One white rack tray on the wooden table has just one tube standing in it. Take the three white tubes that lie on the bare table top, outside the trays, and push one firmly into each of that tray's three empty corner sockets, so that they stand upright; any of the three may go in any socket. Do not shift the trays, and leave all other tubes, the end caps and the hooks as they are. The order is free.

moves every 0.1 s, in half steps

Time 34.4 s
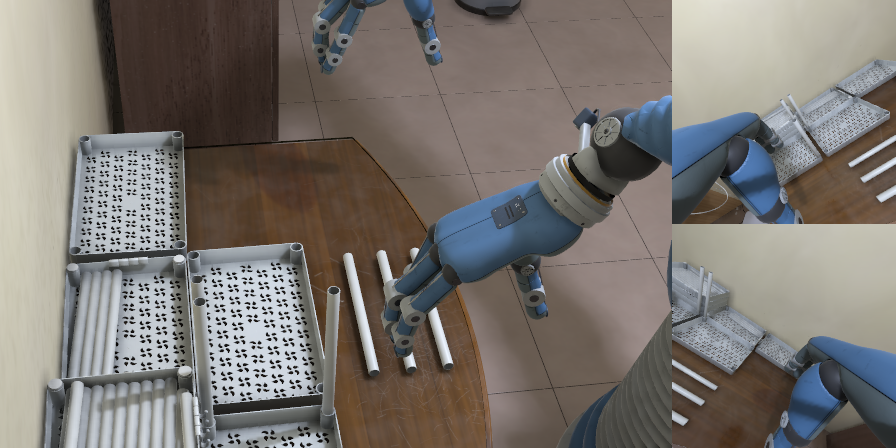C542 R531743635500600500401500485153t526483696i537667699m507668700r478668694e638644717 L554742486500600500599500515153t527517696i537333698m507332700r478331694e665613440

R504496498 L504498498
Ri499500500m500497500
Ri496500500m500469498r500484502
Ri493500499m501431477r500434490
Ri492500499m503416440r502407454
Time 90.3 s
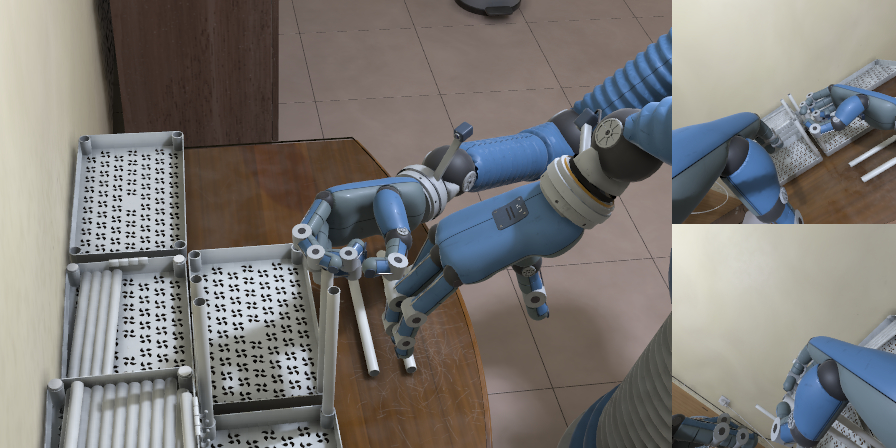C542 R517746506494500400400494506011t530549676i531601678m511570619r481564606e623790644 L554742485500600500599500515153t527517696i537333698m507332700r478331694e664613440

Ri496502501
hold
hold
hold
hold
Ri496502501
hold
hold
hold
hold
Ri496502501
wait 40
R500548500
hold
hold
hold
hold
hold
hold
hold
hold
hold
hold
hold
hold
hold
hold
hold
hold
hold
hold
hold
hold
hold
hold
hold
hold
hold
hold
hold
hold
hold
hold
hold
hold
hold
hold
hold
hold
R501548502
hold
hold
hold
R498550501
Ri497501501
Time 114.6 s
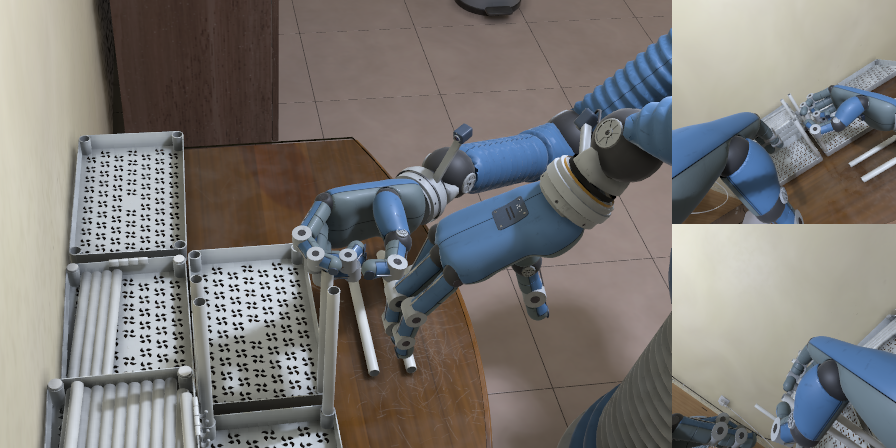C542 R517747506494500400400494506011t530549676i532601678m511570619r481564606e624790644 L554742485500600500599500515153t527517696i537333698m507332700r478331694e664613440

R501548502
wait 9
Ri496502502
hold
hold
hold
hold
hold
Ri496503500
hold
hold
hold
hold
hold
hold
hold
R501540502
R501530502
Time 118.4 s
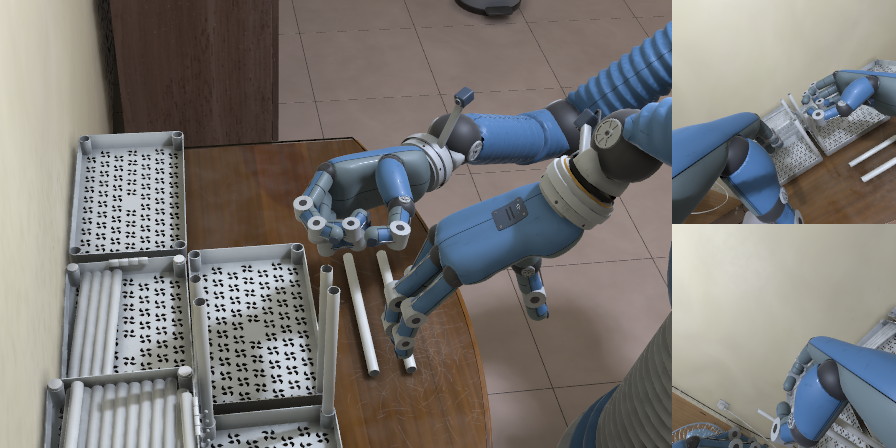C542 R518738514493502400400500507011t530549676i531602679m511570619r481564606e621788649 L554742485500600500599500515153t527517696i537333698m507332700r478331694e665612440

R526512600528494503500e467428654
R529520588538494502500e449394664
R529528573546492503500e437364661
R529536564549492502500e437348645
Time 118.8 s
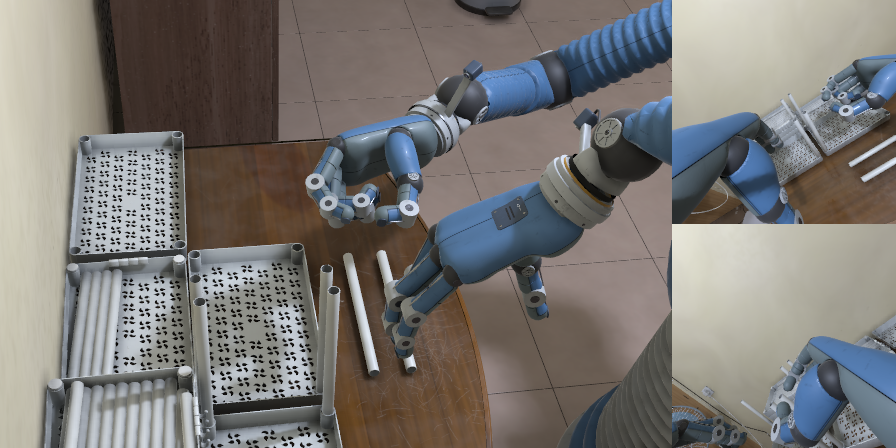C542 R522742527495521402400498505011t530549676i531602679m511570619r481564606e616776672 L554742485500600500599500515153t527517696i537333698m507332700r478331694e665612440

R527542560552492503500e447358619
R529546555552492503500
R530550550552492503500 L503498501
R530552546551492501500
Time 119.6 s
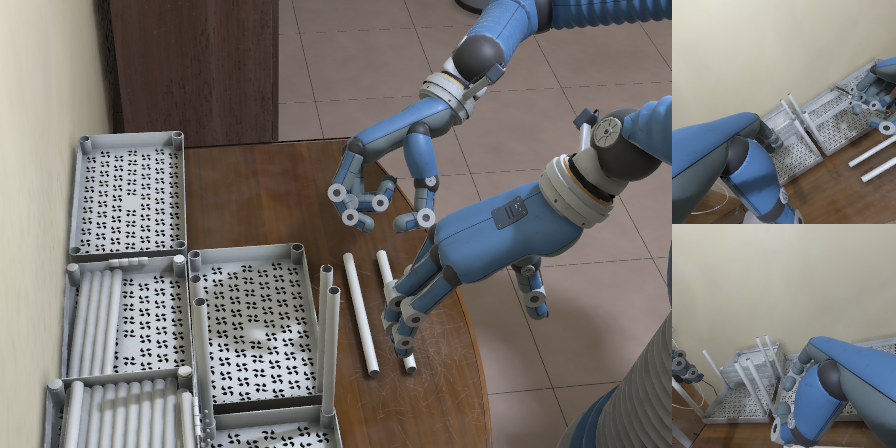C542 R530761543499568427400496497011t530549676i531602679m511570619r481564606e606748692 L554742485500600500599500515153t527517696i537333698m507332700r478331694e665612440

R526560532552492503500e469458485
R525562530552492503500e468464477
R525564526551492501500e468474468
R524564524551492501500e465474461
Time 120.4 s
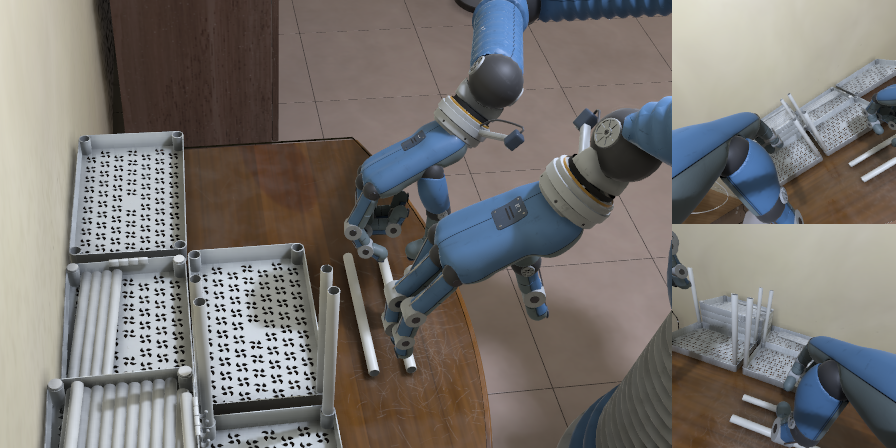C542 R537783554501595470401497489011t530549676i531602679m511570619r481564606e597738684 L554742485500600500599500515153t527517696i537333698m507332700r478331694e665612440

R517576512549494502500e464492431
R513576509545494502500e468498431
R514578507536496501500e480512441
R510574507525498502500
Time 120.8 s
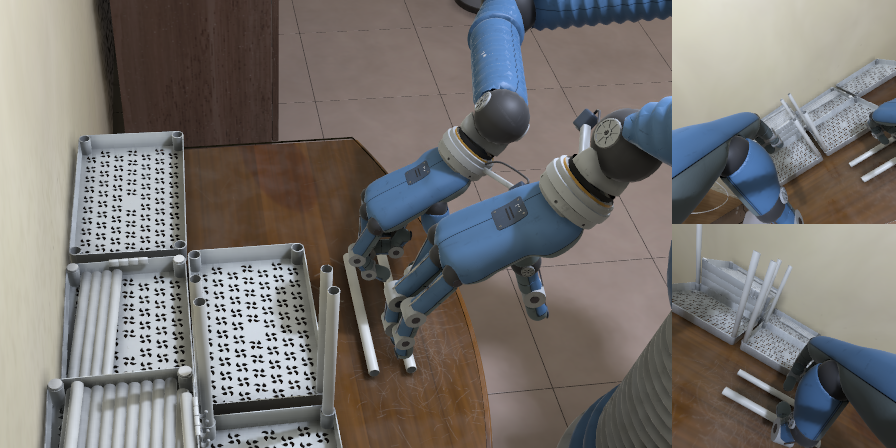C542 R539797557500600496401500485011t530549676i531602679m511570619r481564606e592738674 L554742485500600500599500515153t527517696i537333698m507332700r478331694e665612440

R507560506
R503546503
R503524501
R503510501
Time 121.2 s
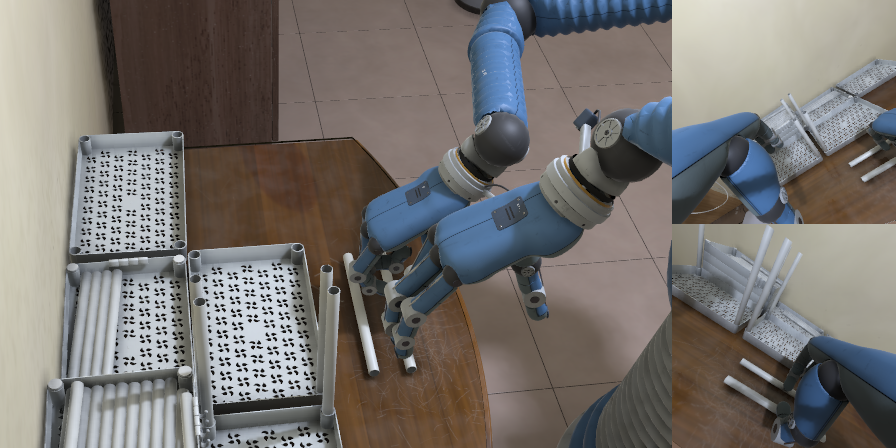C542 R539805557500600500401500485011t530549676i531602679m511570619r481564606e592740672 L554742485500600500599500515153t527517696i537333698m507332700r478331694e665612440

hold
hold
hold
R502516499
R504534498500498500500e508524494
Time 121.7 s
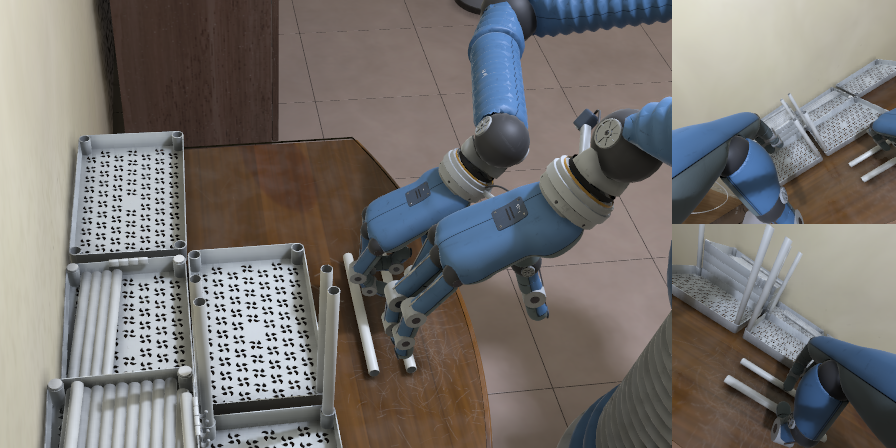C542 R539806557500600500401500485011t530549676i531602679m511570619r481564606e592741672 L554742485500600500599500515153t527517696i537333698m507332700r478331694e665612440

R504550498
R503550501
R503540501
R505530502
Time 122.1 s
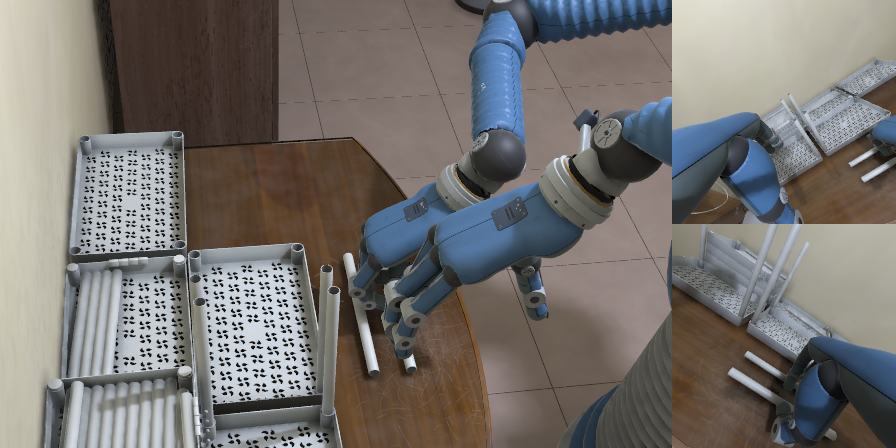C542 R540814557500600500401500484011t530549676i531602679m511570619r481564606e593744671 L554742485500600500599500515153t527517696i537333698m507332700r478331694e665612440

R510524502
R512520503
R512518503
R512518503
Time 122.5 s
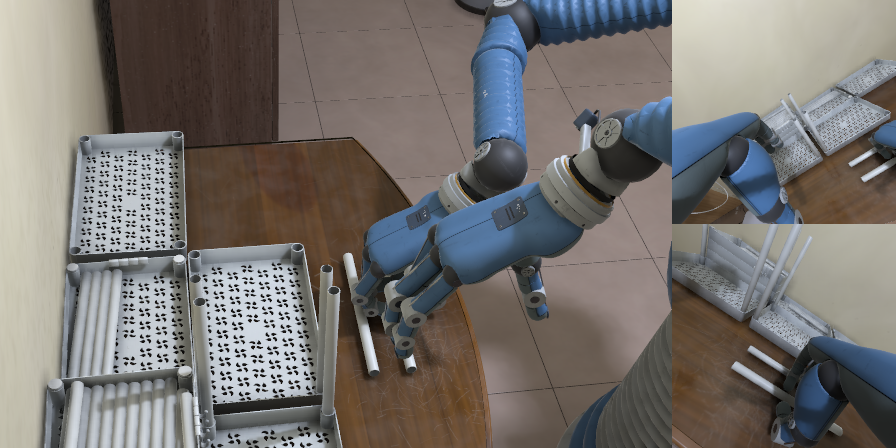C542 R541818557500600500401500484011t530549676i531602679m511570619r481564606e594746672 L554742485500600500599500515153t527517696i537333698m507332700r478331694e665612440

R510512502
R507506501
hold
hold
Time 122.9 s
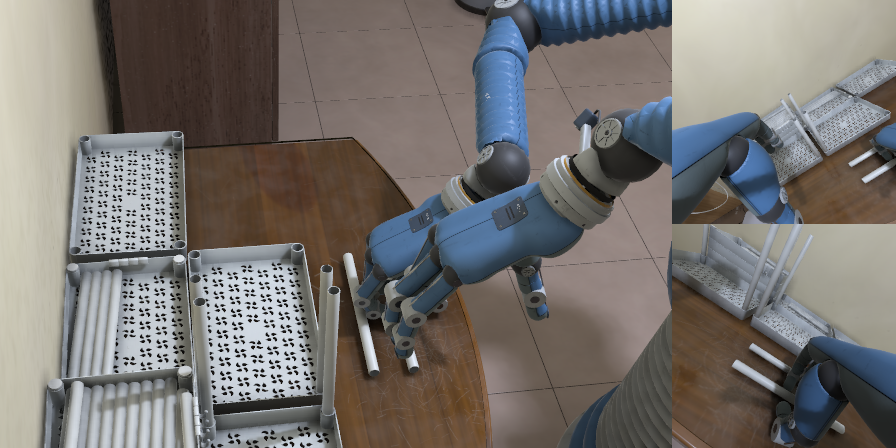C542 R542819558499600500401499484011t530549676i531602678m511570619r481564606e595747672 L554742485500600500599500515153t527517696i537333698m507332700r478331694e665612440

Rt500503500i501496500
Rt500504500
Ri501496501
Rt500503500i500496501
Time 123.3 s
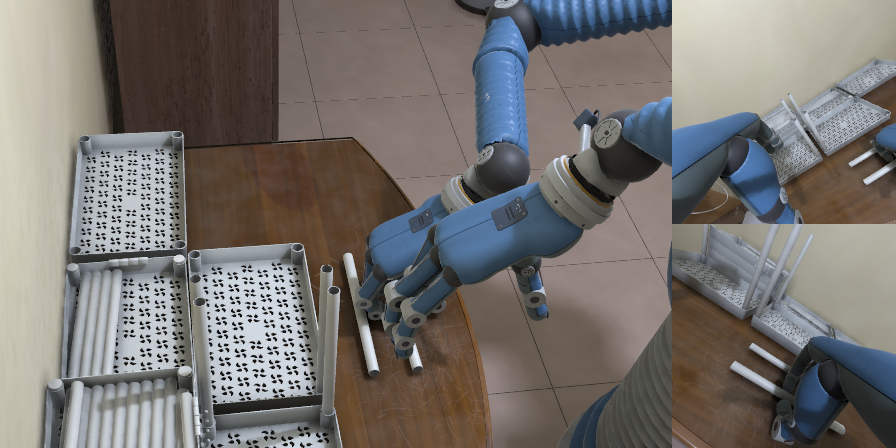C542 R542819558500600500401499484006t530552676i532598678m511570619r481564606e595747672 L554742485500600500599500515153t527517696i537333698m507332700r478331694e665612440

Ri500496501
Rt500503500i500496501
Rt499503500i500496501
Rt500499499i500501500
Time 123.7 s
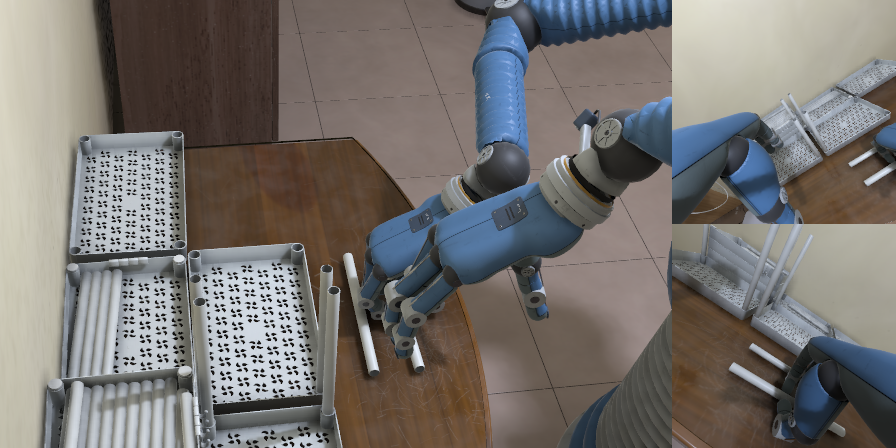C542 R542819557499600500401499484001t530554676i533593679m511570619r481564606e595747672 L554742485500600500599500515153t527517696i537333698m507332700r478331694e665612440

Rt501505497i501495497m500500498r500500498
Rt502511495i502490495m500499495r500500495
Rt502516494i503486493m500499495
Ri502487494m500500495r500500495
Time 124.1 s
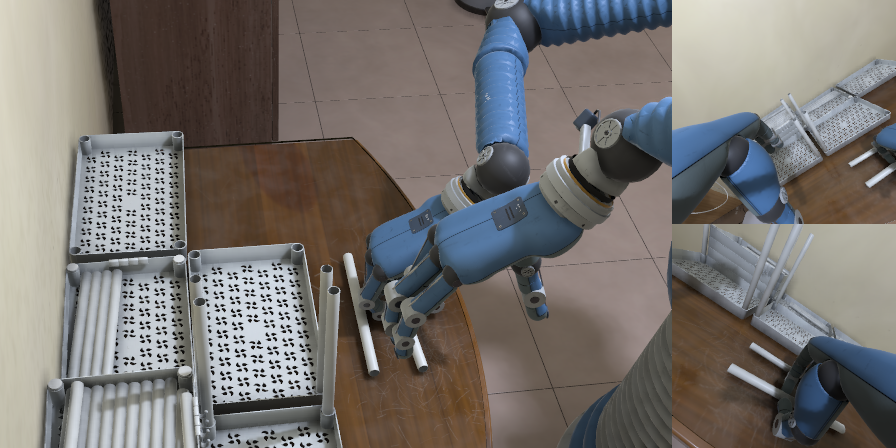C542 R542820558500600500401500484000t530556675i534591677m511569615r481564602e595747672 L554742485500600500599500515153t527517696i537333698m507332700r478331694e665612440

Rt502515494i502486494m500500495r500500495
Rm500500495r500501495
Rm500500495r500501496
Rm500500495r500501496
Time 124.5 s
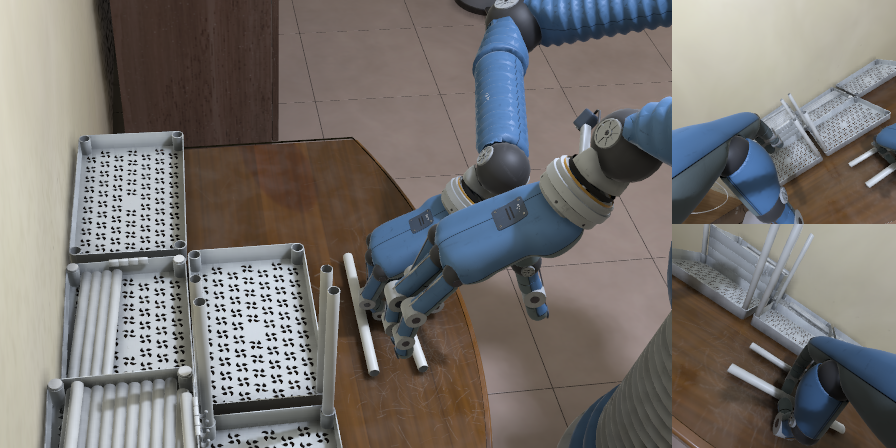C542 R542819558500600500401500484000t530556675i533591677m511569609r481565596e595747672 L554742485500600500599500515153t527517696i537333698m507332700r478331694e665612440

Rm500500495r500501496
R503494501m500501496r500501496
R503482501e498500496
R501462502497502499500m500502497r500502498e496492500
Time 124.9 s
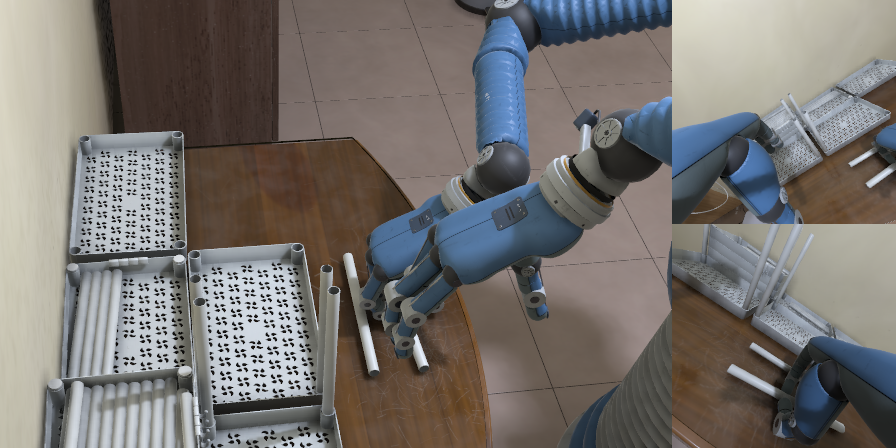C542 R542819558500600500401500484000t530556675i533591677m511570603r481567591e595747672 L554742485500600500599500515153t527517696i537333698m507332700r478331694e665612440

R496434502496502500500e494482505
R487408501488506497500e493472514
R472388502476510496500e496466526
R455380503466514493500e503470536
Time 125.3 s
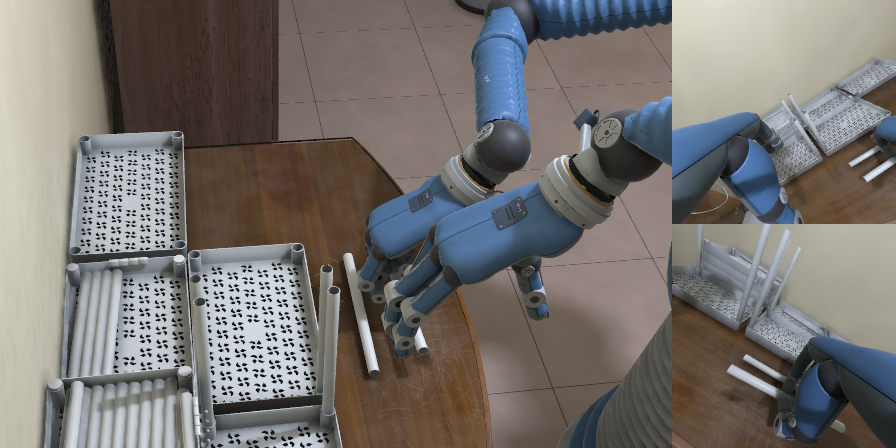C542 R541807557501600494401500487000t530556675i533591677m511572601r481568590e594743675 L554742485500600500599500515153t527517696i537333698m507332700r478331694e665612440

R438384504459518492500e508476542
R425394508457518493500e512484541
R413406511455520494500e513488538
R407416514454520495500e516498535
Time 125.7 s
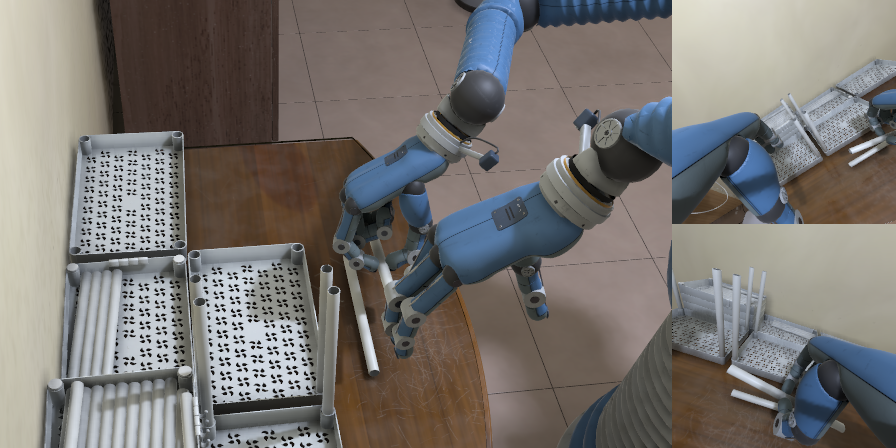C542 R530790557504596472400503496000t530556675i533591677m511572601r481568590e596739681 L554742485500600500599500515153t527517696i537333698m507332700r478331694e665612440

R405426517454520495500e518504529
R404432520454520495500e519510527
R403438523454520495500e518514520
R402446527454522495500e517516519
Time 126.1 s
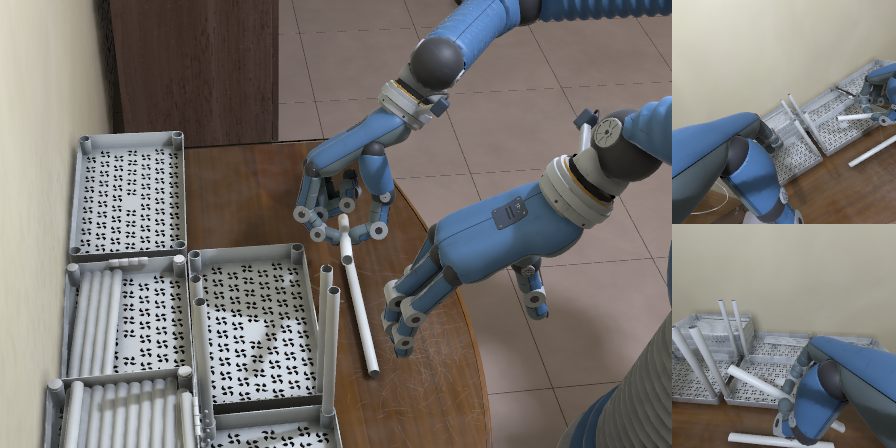C542 R514779558504586449400508505000t530556675i533591677m511572601r481568590e598739686 L554742485500600500599500515153t527517696i537333698m507332700r478331694e665612440

R402450531453522497500e517522514
R405456532453522497500e516524510
R407460536454522497500e512510512
R406466539454524497500e507502510
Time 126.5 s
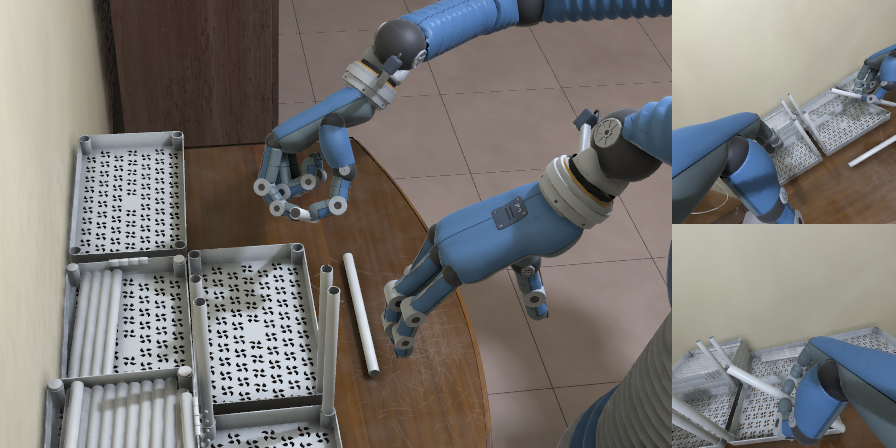C542 R499771561501571429402514513000t530556675i533591677m511572601r481568590e601741689 L554742485500600500599500515153t527517696i537333698m507332700r478331694e665612440

R405470541454524495500e503504503
R407474542454524495500e505508502
R410480543454522495500e501506497
R411484545456524496500e498508492
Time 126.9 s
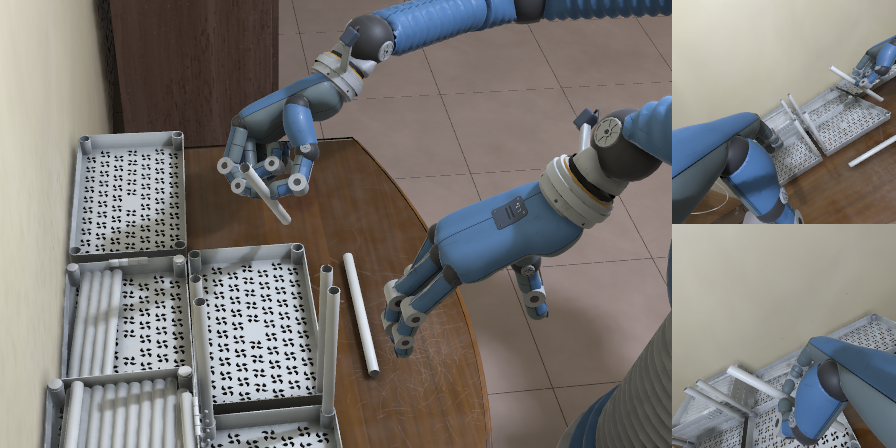C542 R485766566495554416404521519000t530556675i533591677m511572601r481568590e601741691 L554742485500600500599500515153t527517696i537333698m507332700r478331694e665612440

R412490547456524496500e498514486
R413494546455524494500e494512481
R416502547455524494500e493518475
R416508547455524494500
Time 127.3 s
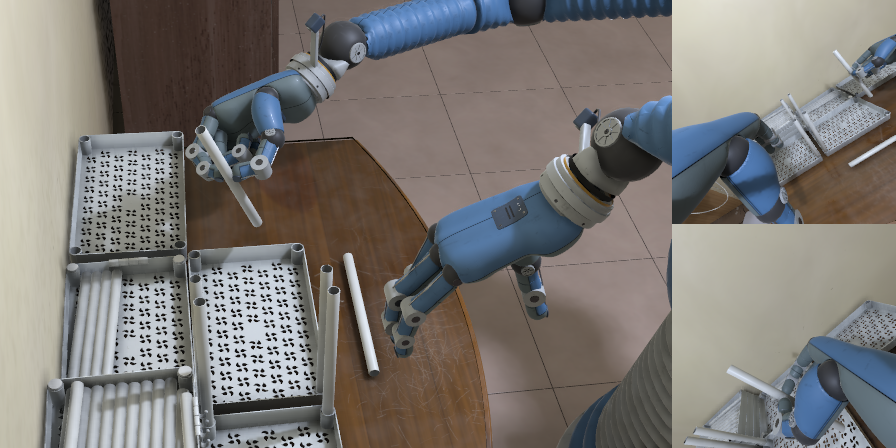C542 R470763573487532406407530522000t529556675i533591677m511572601r481568590e601742690 L554742485500600500599500515153t527517696i537333698m507332700r478331694e665612440

R417514549455524494500e491532456
R415524545458522495500e485538439
R409534537463520495500e477540416
R413546526473516495500e470536400
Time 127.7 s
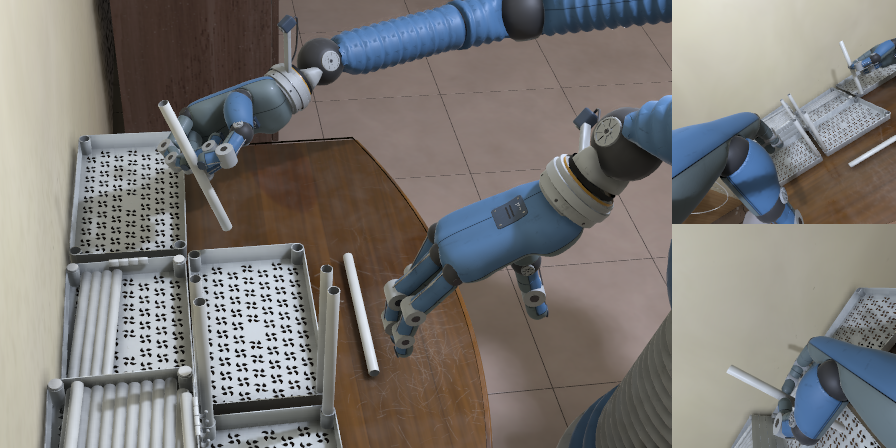C542 R454764581478506403411540523000t529556675i533591677m511572601r481568590e600747682 L554742486500600500599500515153t527517696i537333698m507332700r478331694e665612440

R425556510e466526392
R447554500495510498500e467512409
R473546493e477506436
R489532494e485502458
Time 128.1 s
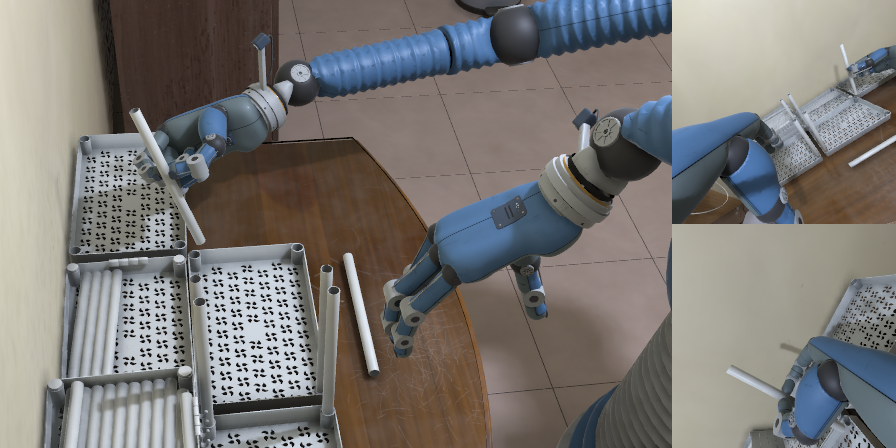C542 R443772583474499403412543523000t529556675i533591677m511572601r481568590e596751669 L554742486500600500599500515153t527517696i537333698m507332700r478331694e665612440

Re490500474
hold
L502498499
hold
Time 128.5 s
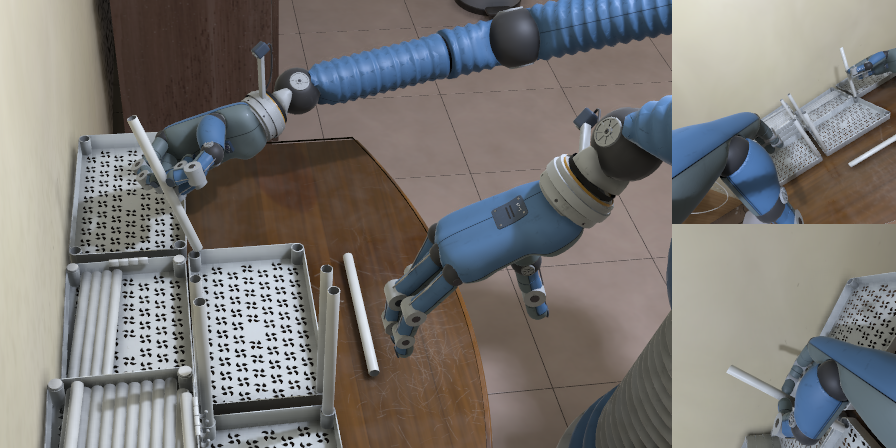C542 R442774582472500404413543525000t529556675i533591677m511572601r481568590e596751668 L554742485500600500599500515153t527517696i537333698m507332700r478331694e665612440

hold
hold
R502496499501500502500
R501498502e490500474
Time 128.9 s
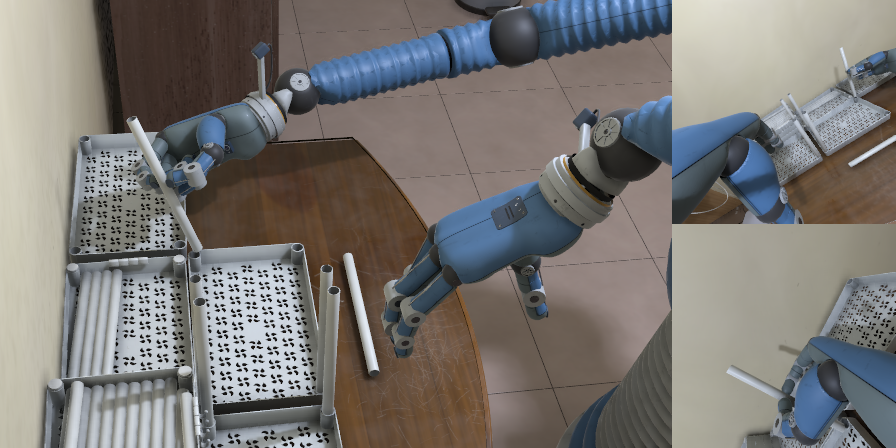C542 R442774582472500404413542525000t529556675i533591677m511572601r481568590e596751668 L554742485500600500599500515153t527517696i537333698m507332700r478331694e665612440

R501502502499500503500e490500474
R501504502e491498476
R503508501e491500476
R504510500e491500476
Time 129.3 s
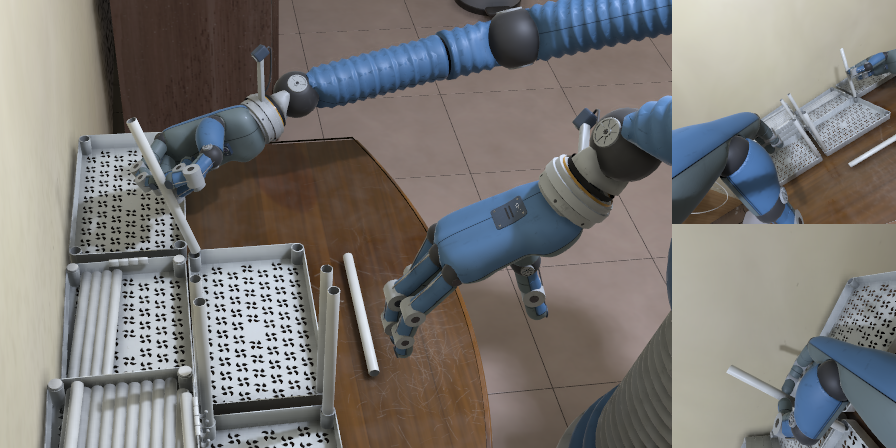C542 R442776583472499404413542525000t529556675i533591677m511572601r481568590e595751667 L554742486500600500599500515153t527517696i537333698m507332700r478331694e665612440

R504510498e491500476
R504506498e491498476
R500502500e490498474
R498498501e489496472
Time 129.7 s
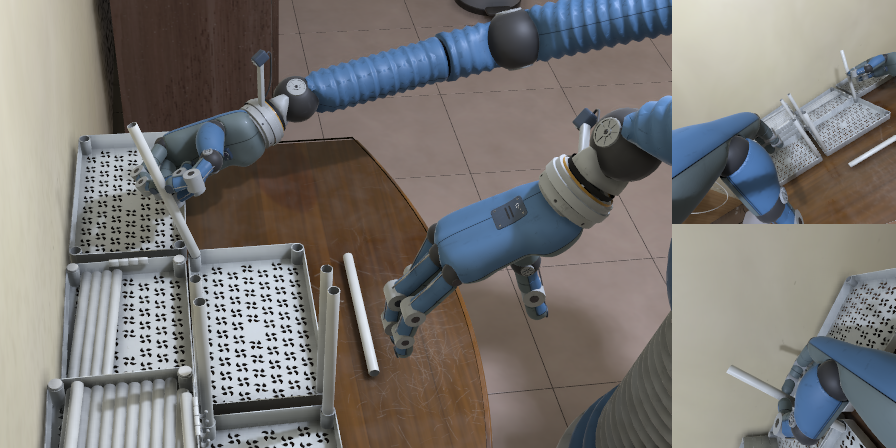C542 R442778582472499404413542525000t529556675i533591677m511572601r481568590e595751667 L554742486500600500599500515153t527517696i537333698m507332700r478331694e665612440

Re488494473
R498496501
R502496499503500501500
R506496499502500505500
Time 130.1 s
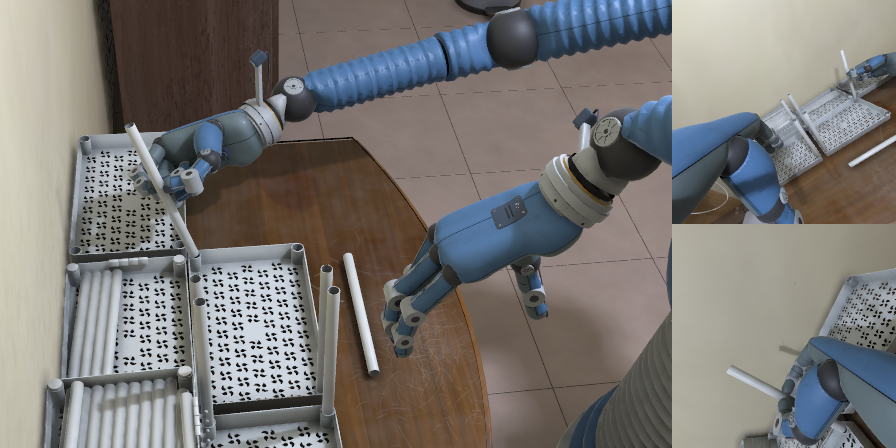C542 R441778583472499404412542525000t529556675i533591677m511572601r481568590e594750666 L554742486500600500599500515153t527517696i537333698m507332700r478331694e665612440

R516494497506500513500
R528490494506502522500e516536497
R541488488510500531500e529550500
R547486487510500537500e538564496
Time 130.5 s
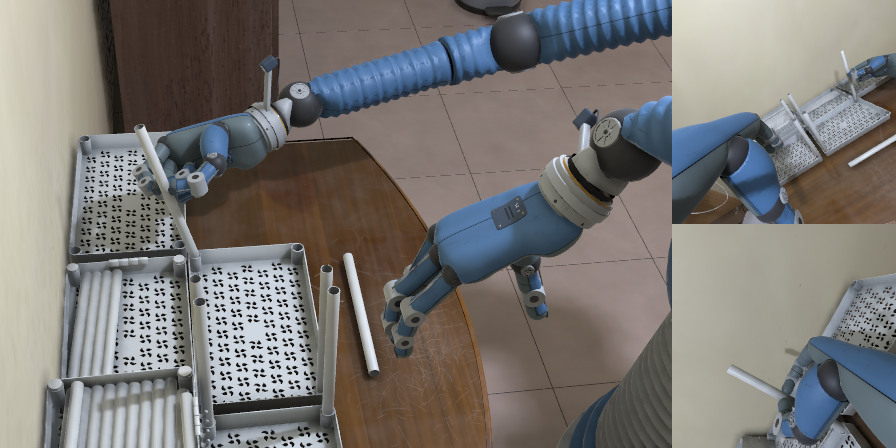C542 R444778582472500404409532526000t530556675i533591677m511572601r481568590e597754668 L554742486500600500599500515153t527517696i537333698m507332700r478331694e665612440

R551490486509500540500e541572484
R549492487509500538500e541574475
R538498491505500531500e530560469
R524500495
